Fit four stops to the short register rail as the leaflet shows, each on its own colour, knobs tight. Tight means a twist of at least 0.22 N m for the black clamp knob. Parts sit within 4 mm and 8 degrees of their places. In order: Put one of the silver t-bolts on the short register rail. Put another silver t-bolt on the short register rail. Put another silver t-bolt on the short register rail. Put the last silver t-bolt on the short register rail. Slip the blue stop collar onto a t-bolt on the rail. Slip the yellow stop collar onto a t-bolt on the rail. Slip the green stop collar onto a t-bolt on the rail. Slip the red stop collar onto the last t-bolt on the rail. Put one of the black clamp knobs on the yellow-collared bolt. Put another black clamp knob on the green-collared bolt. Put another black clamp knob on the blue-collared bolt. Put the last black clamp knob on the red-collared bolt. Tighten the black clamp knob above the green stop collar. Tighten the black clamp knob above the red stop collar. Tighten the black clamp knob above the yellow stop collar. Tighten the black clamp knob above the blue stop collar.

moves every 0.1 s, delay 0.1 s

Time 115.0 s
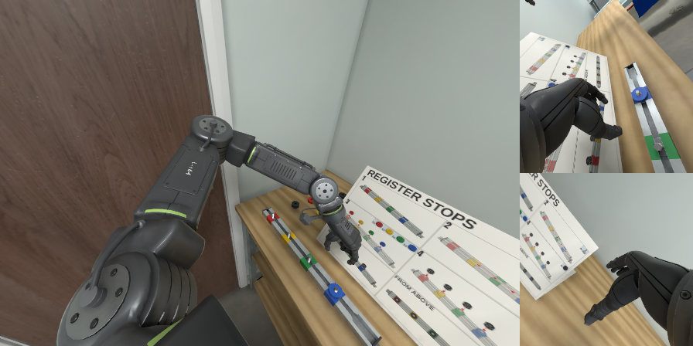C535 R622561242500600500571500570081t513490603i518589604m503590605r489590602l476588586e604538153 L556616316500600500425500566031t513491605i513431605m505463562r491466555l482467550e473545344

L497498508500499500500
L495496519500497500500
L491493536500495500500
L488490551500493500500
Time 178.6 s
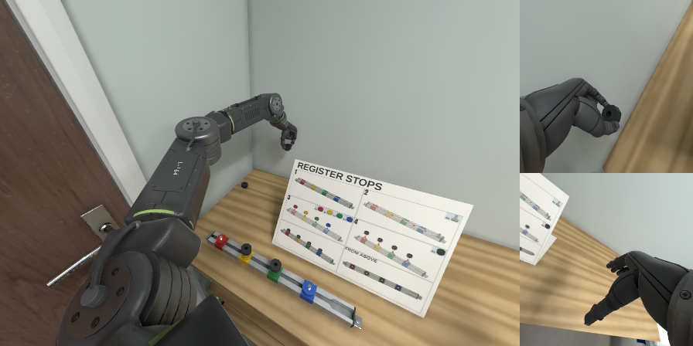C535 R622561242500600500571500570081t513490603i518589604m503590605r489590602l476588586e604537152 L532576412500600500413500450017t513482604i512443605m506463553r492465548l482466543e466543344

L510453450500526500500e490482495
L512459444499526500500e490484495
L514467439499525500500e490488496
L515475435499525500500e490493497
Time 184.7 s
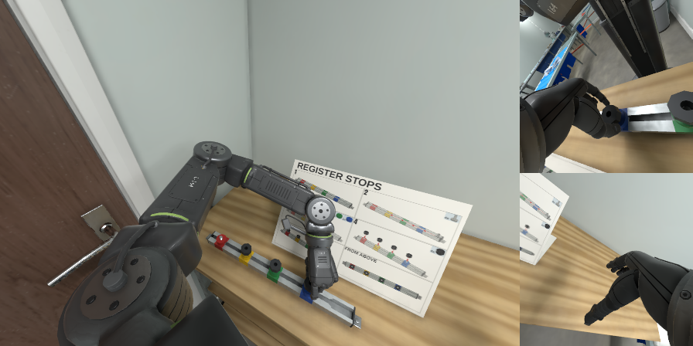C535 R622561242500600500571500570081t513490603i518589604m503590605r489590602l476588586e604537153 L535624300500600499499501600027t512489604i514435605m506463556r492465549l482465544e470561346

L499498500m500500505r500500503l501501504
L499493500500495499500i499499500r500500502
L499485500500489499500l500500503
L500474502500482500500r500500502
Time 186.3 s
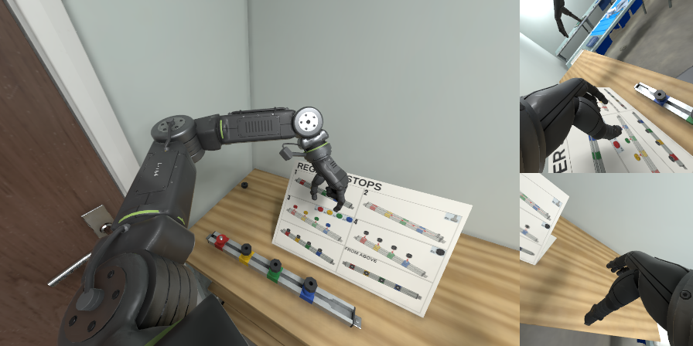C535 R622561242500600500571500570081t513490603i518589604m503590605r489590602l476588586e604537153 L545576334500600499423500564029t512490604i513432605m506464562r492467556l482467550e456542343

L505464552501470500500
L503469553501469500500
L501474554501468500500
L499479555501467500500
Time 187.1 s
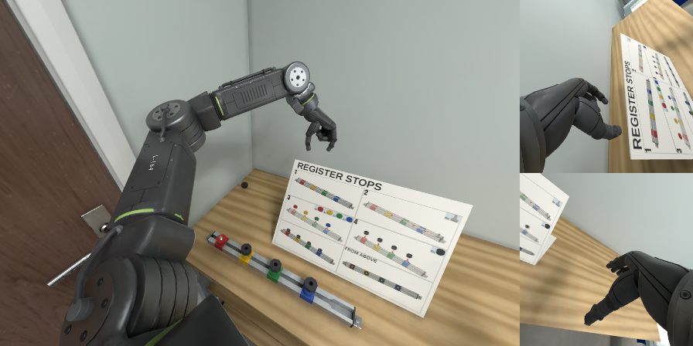C535 R622561242500600500571500570081t513490603i518589604m503590605r489590602l476588586e604537153 L546559368500600499400500499029t512490604i513432605m506464562r492467556l482467550e458535341

L486505551501463500500
L483511549501463501500
L481515547502463501500
L478520544502463501500
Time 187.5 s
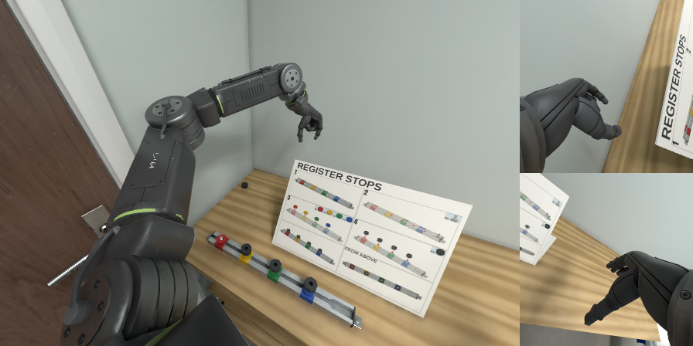C535 R622561242500600500571500570081t513490603i518589604m503590605r489590602l476588586e604537153 L542560386500600498410500457029t512490604i513432605m506464562r492467556l482467550e458534340

L476523541502463501500e500500500
L474527537501463500500e500501500
L472529535501463500500
L469532531501463501500
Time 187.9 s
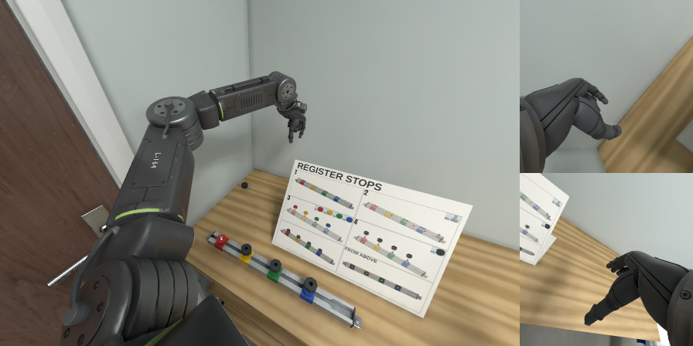C535 R622561242500600500571500570081t513490603i518589604m503590605r489590602l476588586e604537153 L533568402501600499440499420029t512490604i513432605m506464562r492467556l482467550e458534341

L467535528501463501500e500512504
L466537524501464501500e501514505
L464539521501464501500
L463539518501465501500
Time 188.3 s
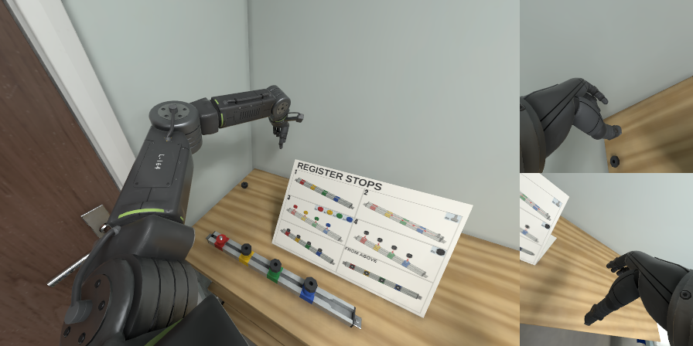C535 R622561242500600500571500570081t513490603i518589604m503590605r489590602l476588586e604537153 L524578411501600499474499403029t512490604i513432605m506464562r492467556l482467550e457537341

L461539515501465501500
L460539511500465501500
L459540508500465501500
L458539504500466501500
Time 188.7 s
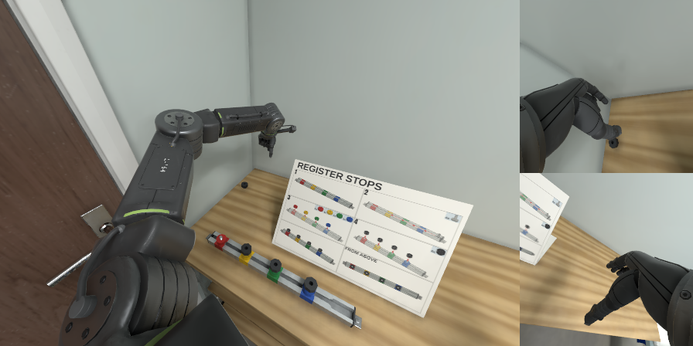C535 R622561242500600500571500570081t513490603i518589604m503590605r489590602l476588586e604537152 L510593417500600499520499402029t512490604i513432605m506464562r492467556l482467550e457543343

L457539501501466501500e502511503
L455538498501466500500
L456539497500467500500
L461543496500471500500
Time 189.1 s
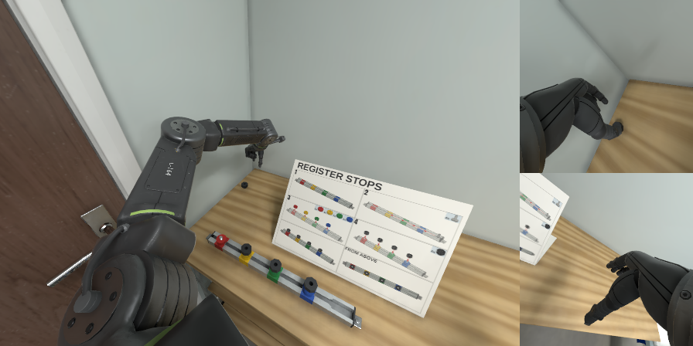C535 R622561242500600500571500570081t513490603i518589604m503590605r489590602l476588586e604537152 L495606417500600500557500418029t512490604i513432605m506464562r492467556l482467550e456547343

L468547496500477501500
L479542497500485501500
L489533498
L496520498500497500500
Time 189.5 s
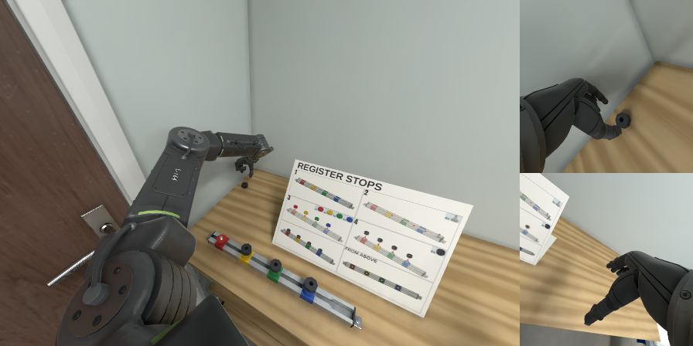C535 R622561242500600500571500570081t513490603i518589604m503590605r489590602l476588586e604537152 L485620417500600500575500434029t512490604i513432605m506464562r492467556l482467550e457552344

L498511498
hold
hold
L500500499
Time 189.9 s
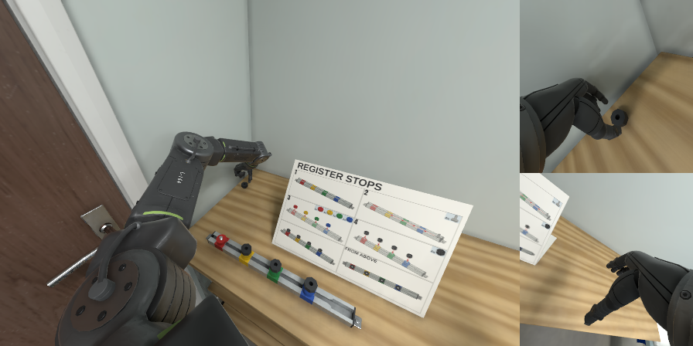C535 R622561242500600500571500570081t513490603i518589604m503590605r489590602l476588586e604537152 L484626417500600500577500436029t512490604i513432605m506464562r492467556l482467550e458555345

hold
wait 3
L499506499500503500500
L498513499500505500500
L498519498500506500500
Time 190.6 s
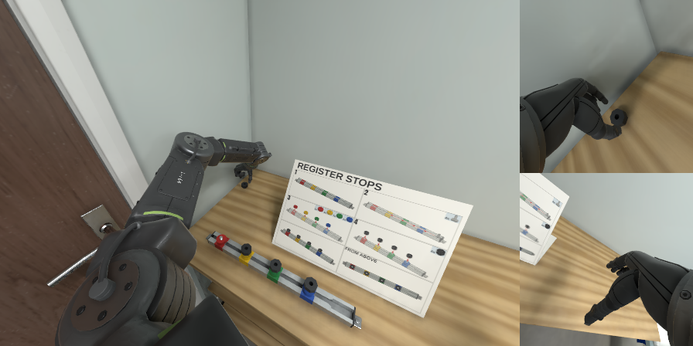C535 R622561242500600500571500570081t513490603i518589604m503590605r489590602l476588586e604537152 L484626417500600500576500436029t512490604i513432605m506464562r492467556l482467550e459555345

L498519499t500497500i500503500
L499515499500503500500t500495500i500505500
L500509499t500495500i500505500
Lt500495500i500505500
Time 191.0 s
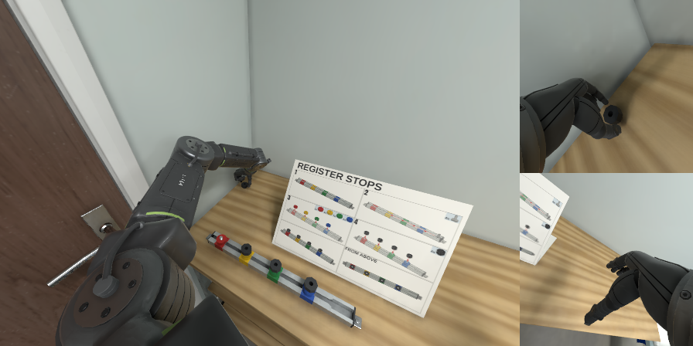C535 R622561242500600500571500570081t513490603i518589604m503590605r489590602l476588586e604537152 L484633416500600499573500431025t512487604i513435605m506464562r492467556l482467550e459558345

Lt500496500i500505500
Lt500496500i500505500
L499499499t500496500i500506500
Lt500496500i500501500
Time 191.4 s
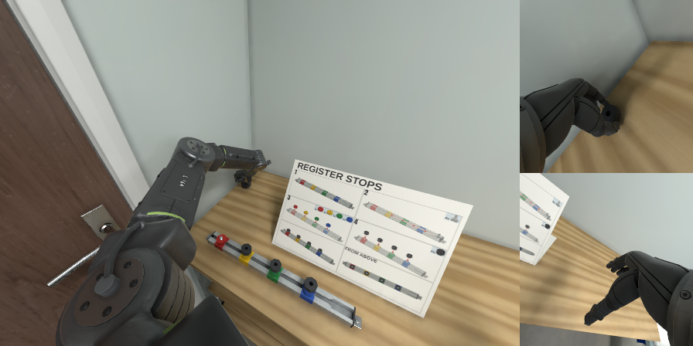C535 R622561242500600500571500570081t513490603i518589604m503590605r489590602l476588586e604537152 L484634416500600499572500431018t512482605i513440606m506464562r492467556l482467550e459558345

Li500504499
Lt501492499i501509498m500500498r500500498l500500498
Lt501489497i502513496m500500497
L500494499i502512497r500500497l501500498
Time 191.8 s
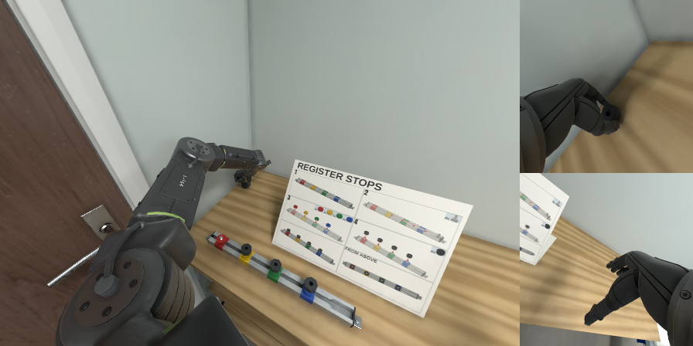C535 R622561242500600500571500570081t513490603i518589604m503590605r489590602l476588586e604537152 L484634416500600499572500431017t513481605i513441605m506464561r492467555l482467550e458558345

L500485499t501487497i502513497m500500497l501499498
L502468499501501500500m500500497r500500498
L505450498500502500500r500500498l500500498
L514440496500506500500m500500497r500500498l500500498
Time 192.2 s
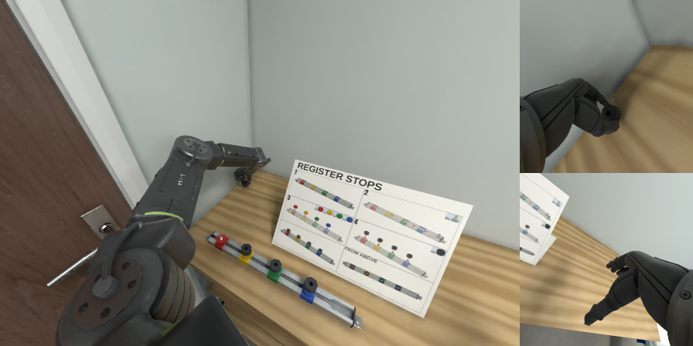C535 R622561242500600500571500570081t513490603i518589604m503590605r489590602l476588586e604537152 L484628416500600500572500430016t513481604i513442605m506464557r492467552l483466547e456555344

L526439494500511500500
L537443491500516500500m500500498r500500498l500500498
L544448489500520500500
L546451486500522500500m500499499r500499498l500499498e508478498
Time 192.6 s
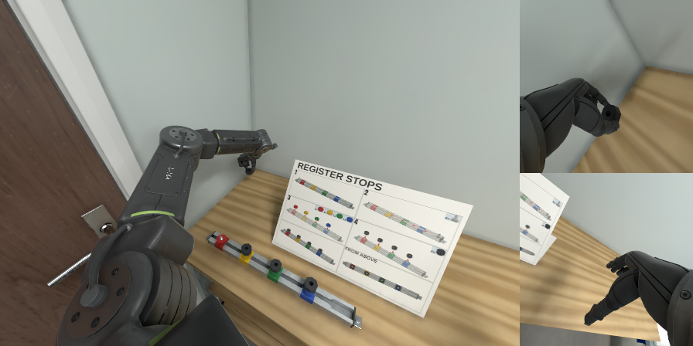C535 R622561242500600500571500570081t513490603i518589604m503590605r489590602l476588586e604537153 L494608415500600500562500422016t513481604i513442605m506464554r492467550l482466544e455548343

L545452484500522500500
L543451481500523500500
L540451478500523500500
L538450474500523500500m500499499r499499499e503477494
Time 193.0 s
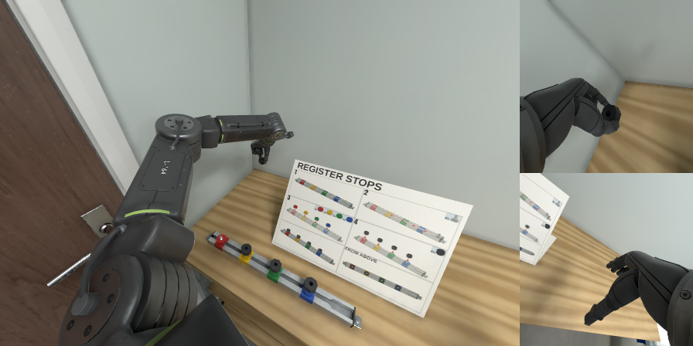C535 R622561242500600500571500570081t513490603i518589604m503590605r489590602l476588586e604537152 L507594410500600500543500409016t513481604i513442605m506463554r492466548l482465543e456542343

L535449471500523499500e502474493
L532449468500522499500e501472491
L530449465500522500500e501473490
L530452461500522500500e503474490
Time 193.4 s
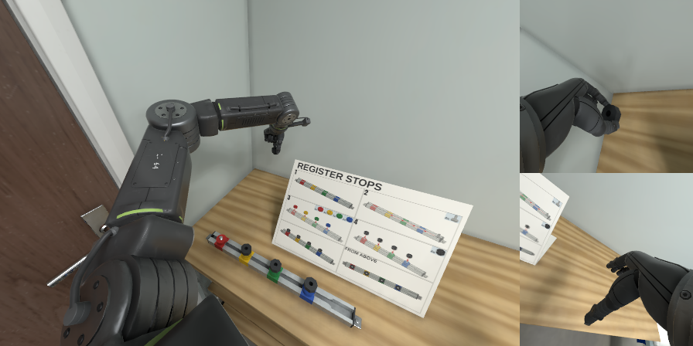C535 R622561242500600500571500570081t513490603i518589604m503590605r489590602l476588586e604537152 L520577401500600500517500401017t513481604i513442605m506462553r491465547l482465543e456534340

L531455458499521500500e504473489
L535460455499520500500e510470487
L540467454499519500500e517467485
L546476454500517500500e525469485
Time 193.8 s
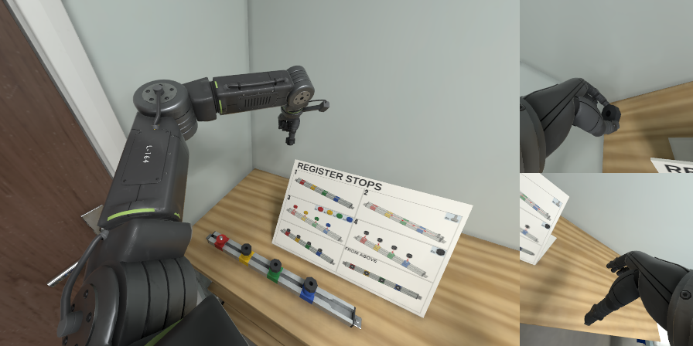C535 R622561242500600500571500570081t513490603i518589604m503590605r489590602l476588586e604537153 L531561388500600500492500400017t513481604i513442605m506462553r491465547l482465543e458525337

L551485458500514499500e532476488
L548492465500511500500
L539497474499508499500
L526499484499505499500
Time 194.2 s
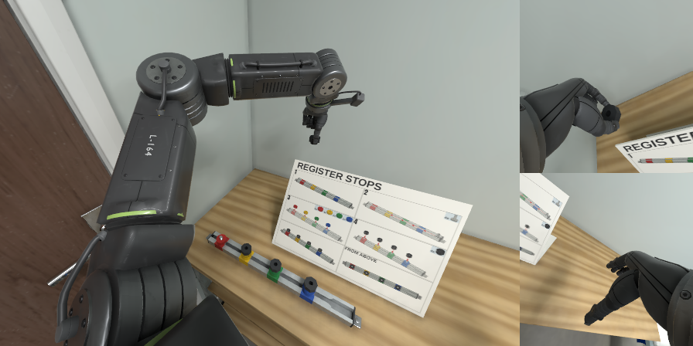C535 R622561243500600500571500570081t513490603i518589604m503590605r489590602l476588586e603537153 L549555373499600500473500404017t513481604i513442605m506462553r491465547l482465543e469515332

hold
hold
hold
hold
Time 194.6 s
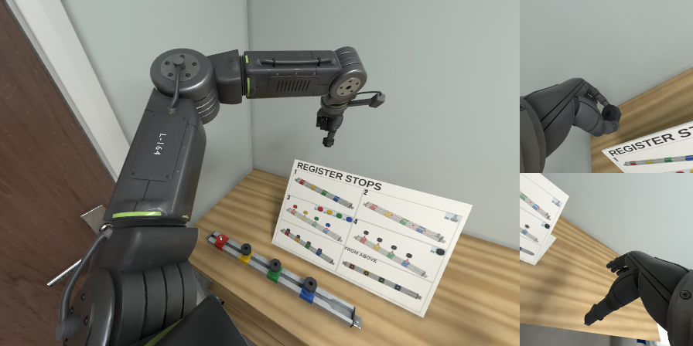C535 R622561242500600500571500570081t513490603i518589604m503590605r489590602l476588586e603537153 L554555370500600500470500405017t513481604i513442605m506462553r491465547l482465543e471515332

hold
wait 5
B500499502
B499497510
B498493521
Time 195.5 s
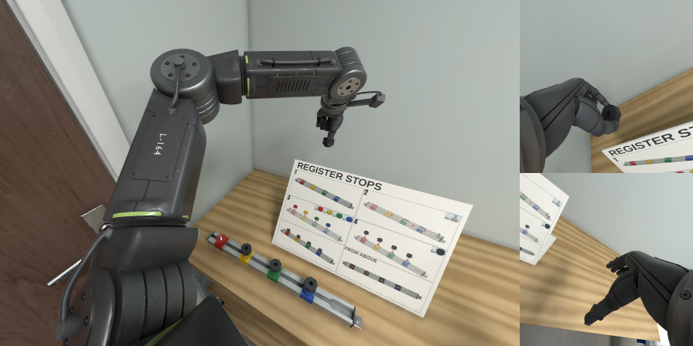C535 R622561242500600500571500570081t513490603i518589604m503590605r489590602l476588586e604537153 L554555370500600499470500405017t513481604i513442605m506462553r491465547l482465543e471515331

B498489532
B497486542
B496483552
Lt502487497i501512497r500499499 B496480560
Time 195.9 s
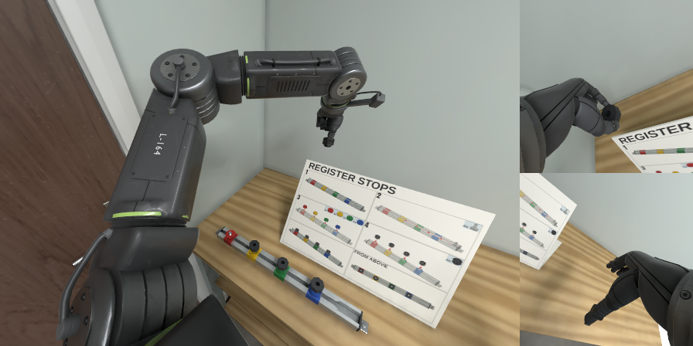C535 R622561242500600500571500570081t513490603i518589604m503590605r489590602l476588586e604537152 L554555370500600499470500405017t513481604i513442605m506462553r491465547l482465543e471515332

B496478567
B495477572
L499500500 B495475576
B495474579
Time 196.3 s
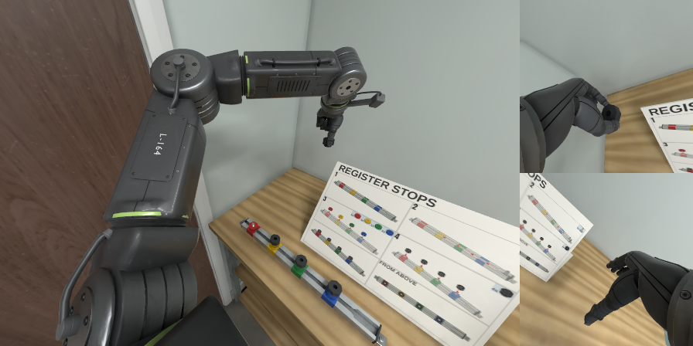C535 R622561242500600500571500570081t513490603i518589604m503590605r489590602l476588586e606537155 L554555370500600499470500405017t514481604i513442605m506462553r491464547l482465543e469515330

B495474580
B495474579
B495475577
B495476573
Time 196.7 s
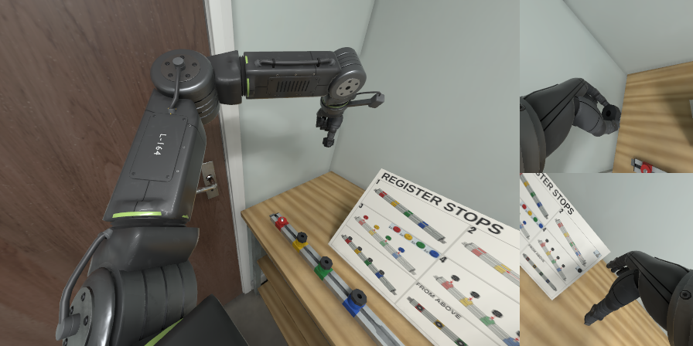C535 R622561242500600500571500570081t513490603i518589604m503590605r489590602l476588586e604537153 L554555370500600499470500405017t514481604i513442605m506462553r491464547l482465543e471515332

B496478568
B496480561
B496483553
B497486543
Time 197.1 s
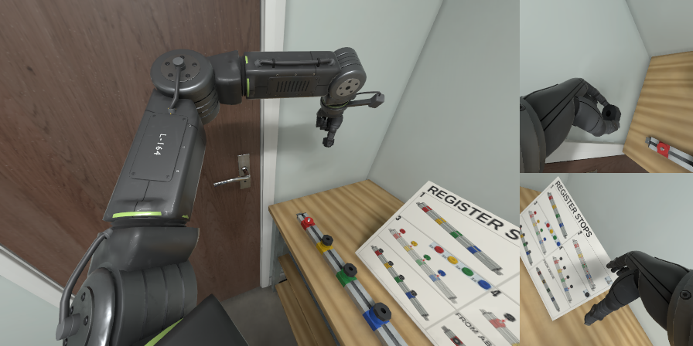C535 R622561243500600500571500570081t513490603i518589604m503590605r489590602l476588586e605537154 L554555370500600499470500405017t514481604i513442605m506462553r491464547l482465543e470515331

B498489533
B498492523
B499496512
hold
